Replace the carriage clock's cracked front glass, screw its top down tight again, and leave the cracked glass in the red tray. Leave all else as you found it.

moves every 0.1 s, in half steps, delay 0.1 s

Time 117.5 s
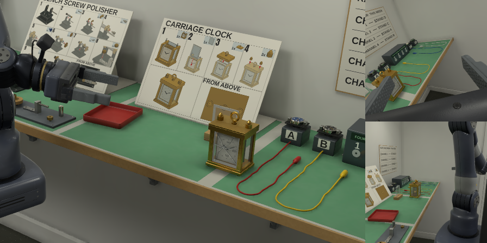C522 R471610549599515496495501400110e382550610

hold
R500496500
R500484500e500484500
R500468500e501466498
R503454499e499458502
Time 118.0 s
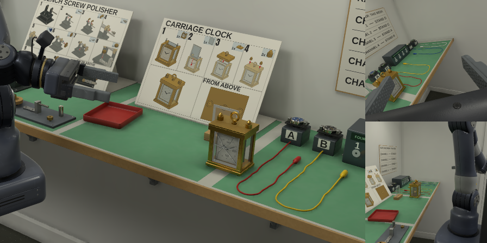C522 R471608549599515496495501400110e382549611

R503448499e496460507
R500452500e496460507
R500460500e500460500
R500462500e501460498
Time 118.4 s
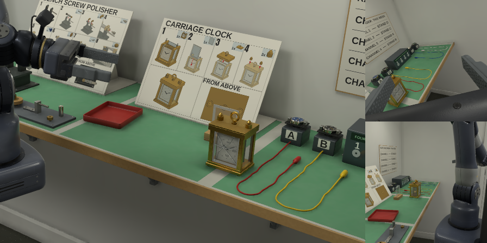C522 R471597549599515495495501400110e381540612

R502460501e500460500
R502460501e500458500
R501464498e503458495
R501474498e506456487
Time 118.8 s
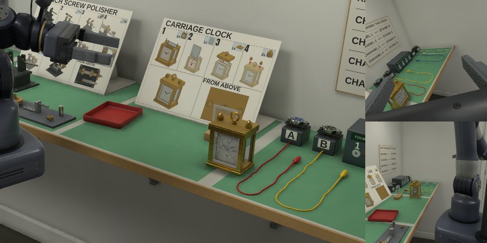C522 R471587549599515495495501400110e381529611

hold
R502498501
hold
hold
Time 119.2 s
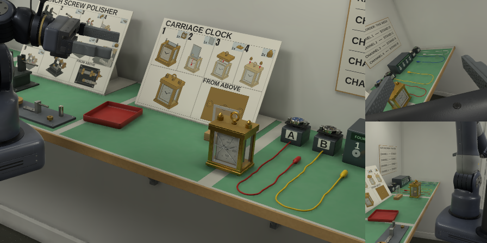C522 R471586549599515496495501400110e382525610

hold
R524500514499500502500
R552502530499500506492
R572506545499498515500
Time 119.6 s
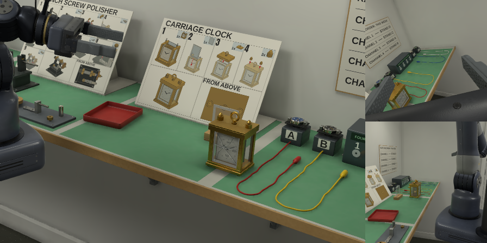C522 R474586551599516495495501400110e381526610

R582508555496496525487
R580512554496494531500
R572514549496494534495
R563514543497496532500
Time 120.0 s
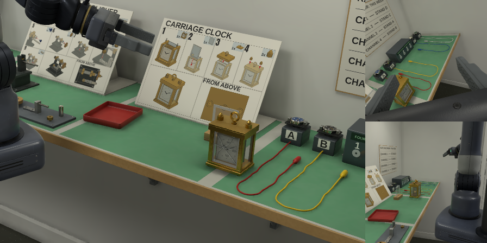C522 R491589562594535498499498400090e374525603

R554512536496496527494
R547512530496496525500
R546512530497496523494
R547514530496496525500
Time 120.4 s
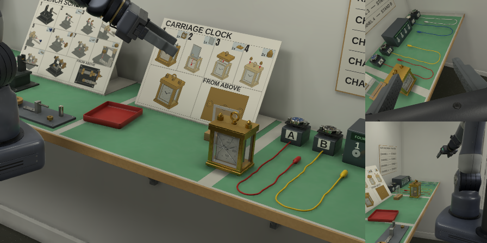C522 R504591570584554500503495400077e382523593

R555516534495496529491
R561520539495496533500
R566524542496494536491
R569526546496492536500
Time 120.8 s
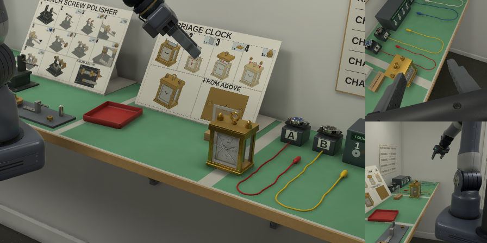C522 R515594578572570501508493401064e393523590

R571528547496492536492
R568532547496492536500
R566536547496490536491
R563540545496490536500
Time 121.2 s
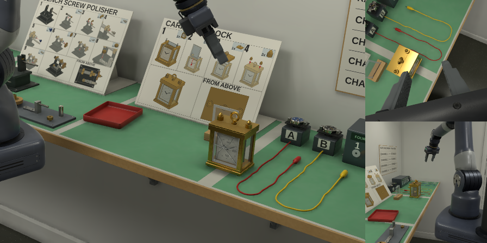C522 R530601589550587502516493402047e417526589

R560544541496490536491
R556550539496490534500
R553556538496490534492
R544564533496490534500
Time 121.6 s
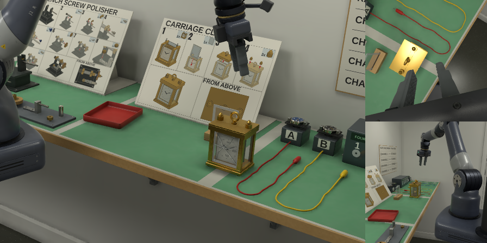C522 R544612598525597502526495403030e443538592

R535572529497492532496
R526574520499494524500
R516570513498496517500
R508560506500496509500
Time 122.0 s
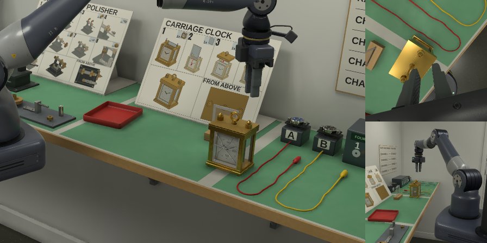C522 R551630604501600500532499405022e467561596

R503546504500498504500
R498524499
hold
hold
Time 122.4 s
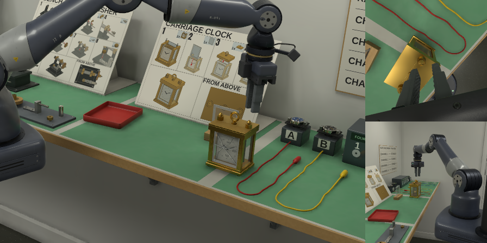C522 R552636604499600500533500406022e469565596

hold
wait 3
R496496500
hold
hold
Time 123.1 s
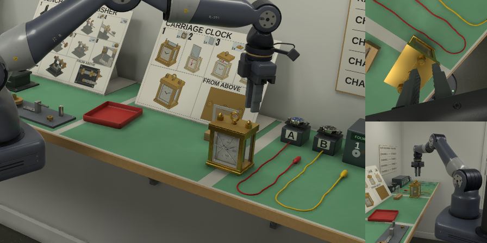C522 R552636604499600500533500406022e469564596

hold
R497520505501498498500
R498542513
R496546512500498500500
R497536505
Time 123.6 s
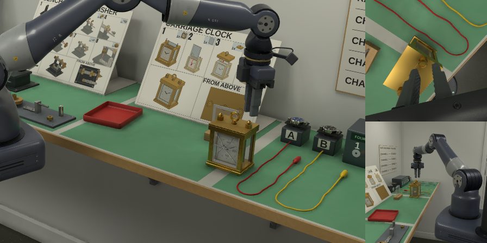C522 R552642606500600500534500406022e470566597

R497530501
R497526501
R498514499
R498504499
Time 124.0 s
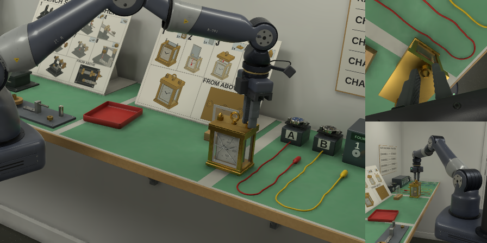C522 R551648607500600500534500406022e470567597

hold
R498498499500500500478
hold
hold
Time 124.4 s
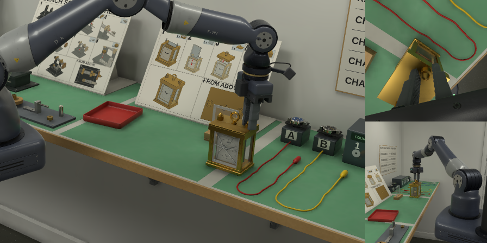C522 R552649606500600500534500406022e471568597

hold
hold
hold
R498498499500454500500
R498498499500408500500
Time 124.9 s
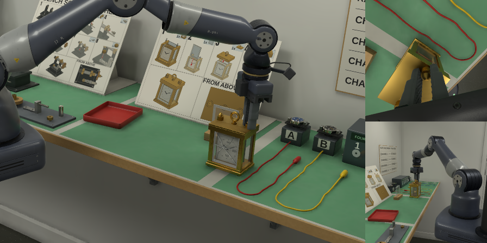C522 R552649607500600500534500406016e471568597

R498498499503390499500
R498498499503390499500
R500498500502390501500
R500498500502392501500
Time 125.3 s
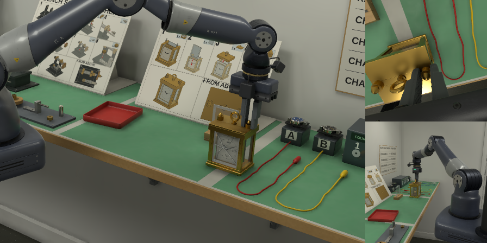C522 R551649607500600500589500455016e470567597

R500498500502392501500
R500498500502388501500
R500498500502390501500
R500498500502390501500
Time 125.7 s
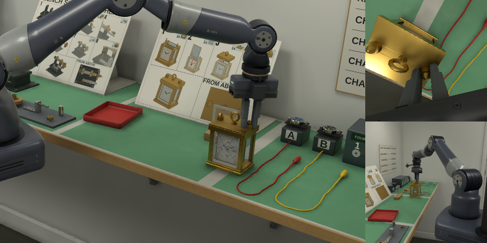C522 R551649607500600500594500534016e471567597

R500498500502390501500
R500498500502390501500
R501498503502390501500
R501498503502390501500
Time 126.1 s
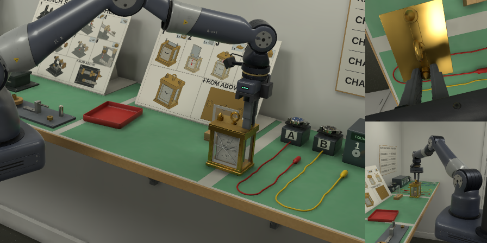C522 R551649607500600500528501596016e471567597

R499498502503390499500
R499498502503390499500
R499498502502390501500
R498498504502390501500
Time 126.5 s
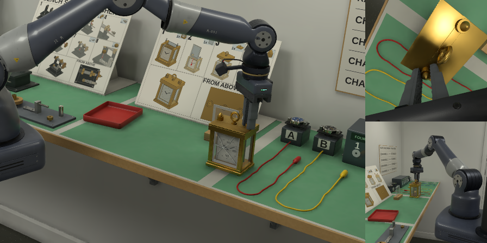C522 R551649606500600499458501591016e470567597

R498498504504390502500
R498498504504388502500
R498498504504388502500
R496498503504390502500
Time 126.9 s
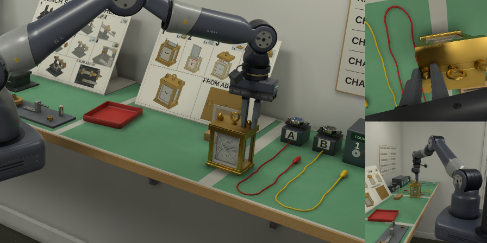C522 R551649606500600499405500530016e470567597

R496498503504390502500
R496498503502392501500
R497498501502390501500
R497498501502388501500
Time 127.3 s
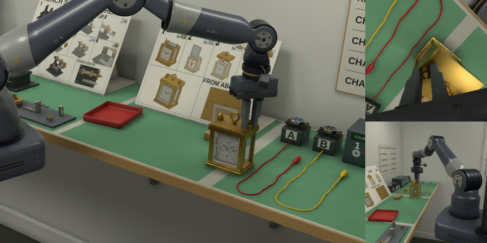C522 R551649606500600499413500451016e470567597

R497498501504390502500
R497498501502398501510
R497498501502436501506
R496498500502478501500
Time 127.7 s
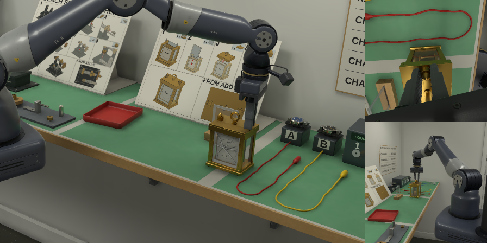C522 R552649606500600500476500403017e470567597

hold
R498498499500508500500
R498498499498546499500
R497498501498588499500
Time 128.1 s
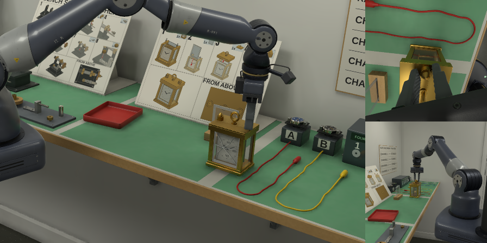C522 R551648606500600500484500401022e470567597

R497498501498608499500
R497498501498610499500
R497498501498612499500
R498498499498612499500
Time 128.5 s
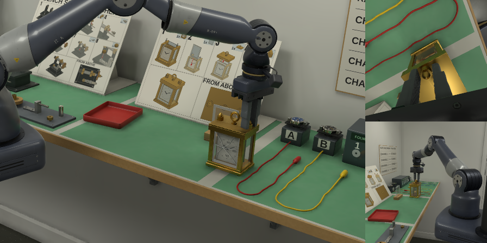C522 R551649607500600500422500437022e470567597

R498498499498610499500
R496498498498610499500
R497498501498612499500
R497498501498612499500
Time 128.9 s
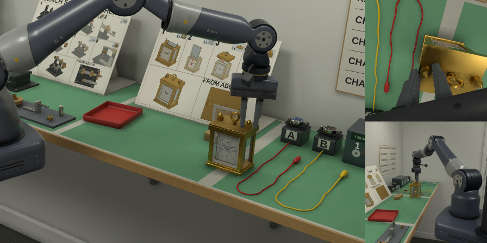C522 R551648607500600500403500525022e470567597

R497498501500610500500
R498498499500602500500
R498498499498566499500
hold
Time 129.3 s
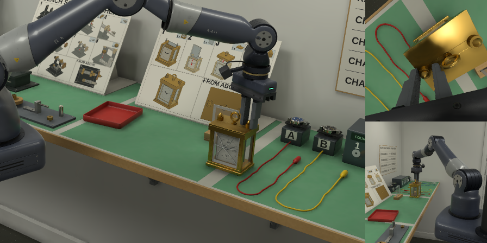C522 R551648607500600500448500585022e470567597

hold
R498498499500500500478
hold
hold
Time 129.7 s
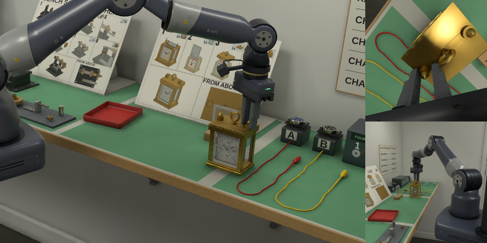C522 R551648607500600499452501588017e470567597

hold
R496500503502492501500
R496498503502454501500
R497498501502412501500
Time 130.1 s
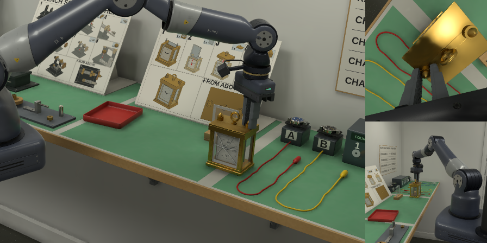C522 R551648607500600499447500585016e471567597

R496498500502392501500
R496498500504386502500
R496498500504388502500
R496498500502388501500
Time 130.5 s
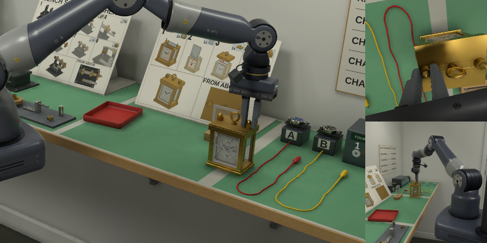C522 R551648607500600500402500521016e470567597

R496498500502388501500
R496498498502390501500
R498498499502388501500
R498498499502390501500
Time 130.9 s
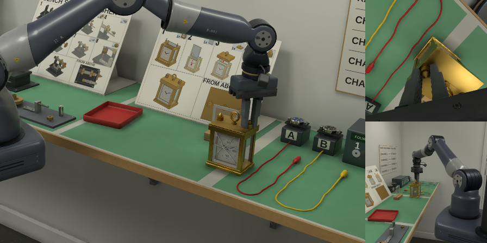C522 R551648607500600500413500450016e470567597

R498498499502390501500
R498498499502396501500
R498498499502434501500
hold
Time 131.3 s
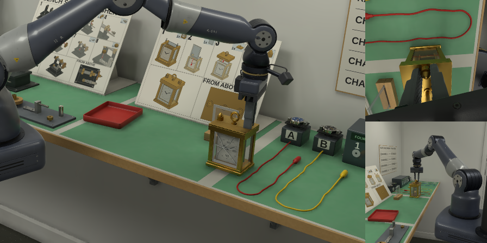C522 R551648607500600500476500403016e470567597

hold
R498498499500500500500
R498498499500500500510
R498498499500500500506
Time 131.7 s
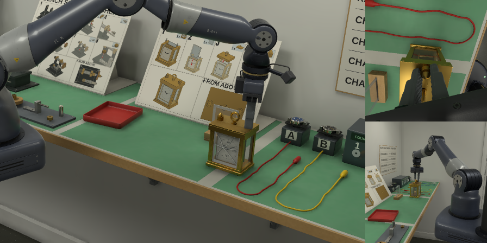C522 R551648606500600500486500401019e470567597

hold
R498500499
R498500499500508500500
R498498499498546499500
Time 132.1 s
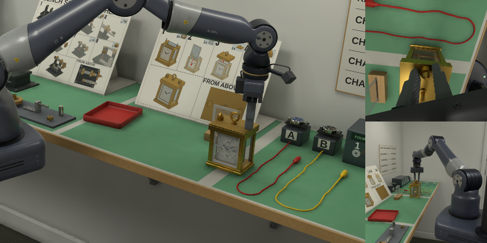C522 R551648606500600500485500401022e471567597

R497498501498586499500
R497498501498606499500
R496498500498610499500
R496498500498610499500
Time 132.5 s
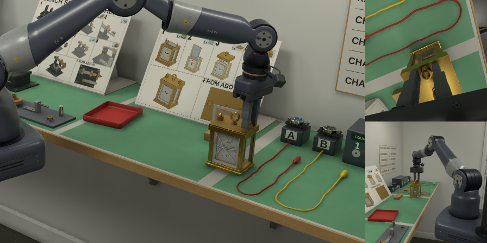C522 R551648607500600500422500437022e470567597

R497498501498608499500
R500498500498610499500
R498498499498610499500
R497498501498610499500
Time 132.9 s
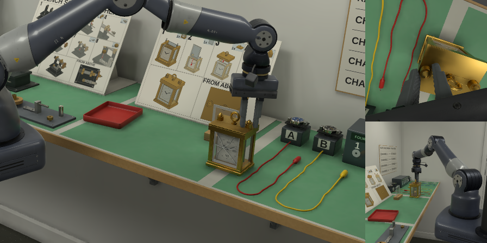C522 R551648607500600500401500515022e470567597

R497498501498610499500
R498498499498610499500
R498498499498610499500
R498498499498610499500
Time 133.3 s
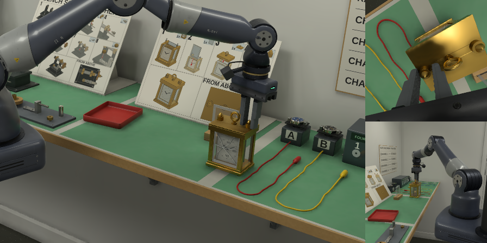C522 R551648607500600500444500583022e470567597

R500498500499608497500
R500498500499610497500
R498498499500610500500
R498500499500610500500
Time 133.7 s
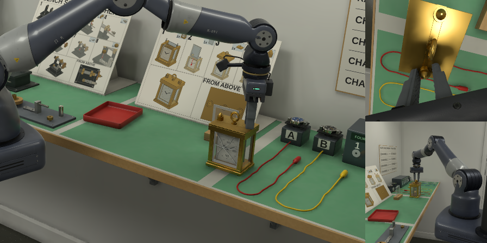C522 R552648607500600500513500599022e470567597

R498500499498610499500
R498498499498608499500
R498496499498610499500
R498498499498610499500
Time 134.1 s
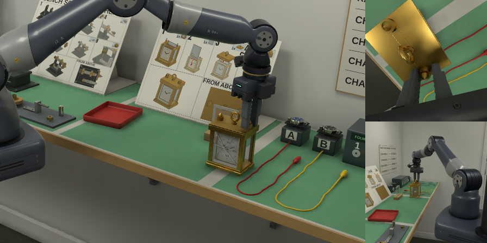C522 R552648607500600500582500558022e471568597

R498498499498610499500
R498498499498610499500
R498498499499608497500
R498498499499612497500
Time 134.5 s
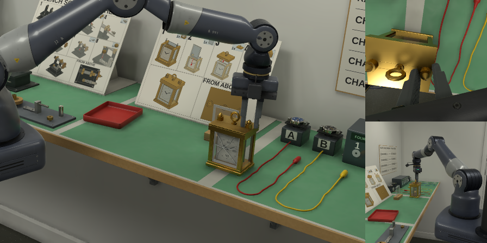C522 R552648607500600500598500479022e471568597

R496498498498610499500
R496498498498610499500
R496498498498604499500
R498498499500564500500
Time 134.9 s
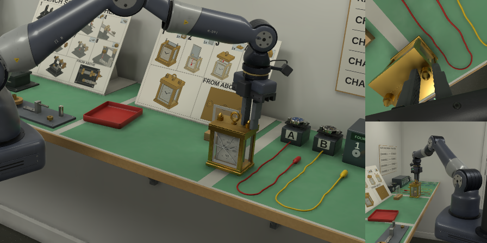C522 R552648607500600500551500414022e471567597

R498498499500522500500
hold
R497498501500500500478
hold
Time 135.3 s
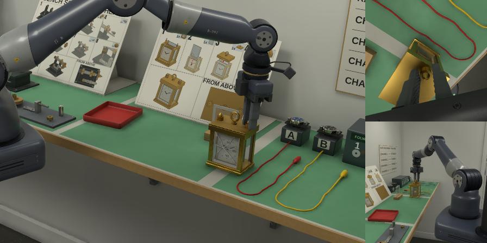C522 R552648606500600500534500406021e471567597

hold
hold
R498498499500492500500
R498498499500454500500
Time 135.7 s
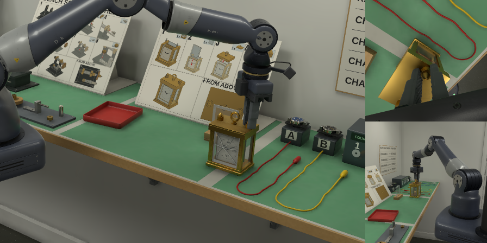C522 R552648607500600500534500406016e471567597

R498498499502412501500
R498498499502392501500
R498498499503390499500
R500498500503390499500
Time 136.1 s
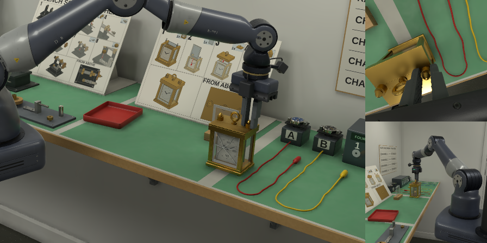C522 R551648607500600499584500445016e471567597

R500498500502390501500
R500498500502390501500
R500498500502388501500
R500498500502388501500
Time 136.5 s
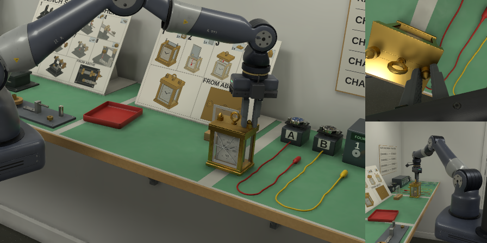C522 R551648607500600500594500534016e470567597

R499498502502390501500
R499498502502392501500
R499498502502390501500
R499498502502388501500
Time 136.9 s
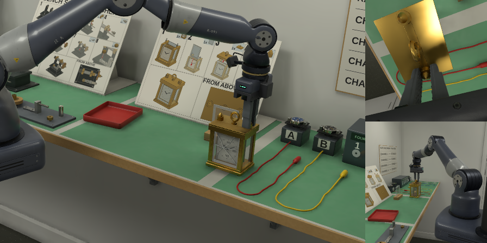C522 R551648607500600500538500592016e470567597

R499498502502388501500
R499498502502390501500
R499498502503390499500
R499498502504390500500
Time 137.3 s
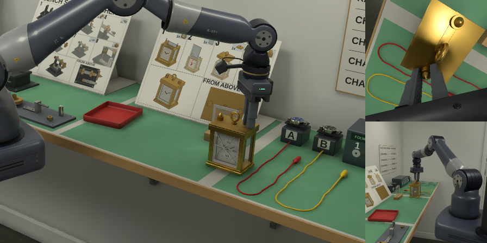C522 R551648606500600499467501594016e470567597

R498498504504390502500
R498498504502390501500
R496498503502392501500
R496498503502390501500
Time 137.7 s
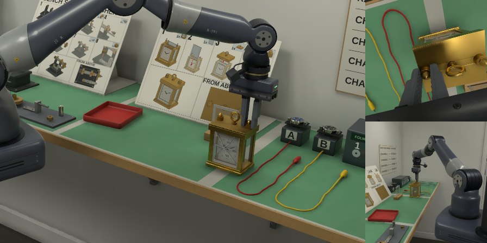C522 R551648606500600499408500540016e470567597

R496498503504388502500
R497498501504388502500
R497498501502392501500
R497498501502390501500
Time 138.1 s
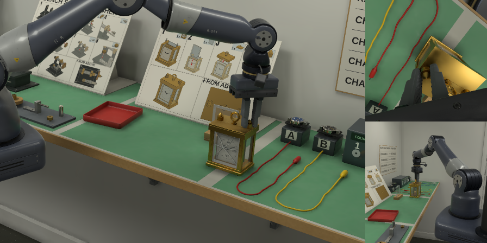C522 R551648606500600500409500459016e470567597

R497498501502390501500
R497498501502390501500
R497498501502398501500
R497498501502438501500
